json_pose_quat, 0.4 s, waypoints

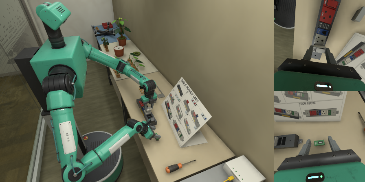R 556 -293 80, 69 17 -70, 24 -97 0, 60. L 553 -78 103, -2 1 -100, 96 26 -1, 43. Base. Camera 362 -911 942, 10 78 -62, 99 -16 -4
{"right": {"position": [0.556, -0.293, 0.080], "rotation": [0.048, -0.916, -0.108, -0.383], "gripper": 0.060}, "left": {"position": [0.553, -0.078, 0.103], "rotation": [0.010, -0.607, -0.794, 0.000], "gripper": 0.043}, "base": [0.000, 0.000, 0.000]}

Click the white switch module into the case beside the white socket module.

{"right": {"position": [0.556, -0.292, 0.080], "rotation": [0.048, -0.915, -0.114, -0.383]}, "left": {"position": [0.557, -0.093, 0.093], "rotation": [0.006, -0.637, -0.771, 0.002], "gripper": 0.034}, "base": [0.000, 0.001, 0.000]}
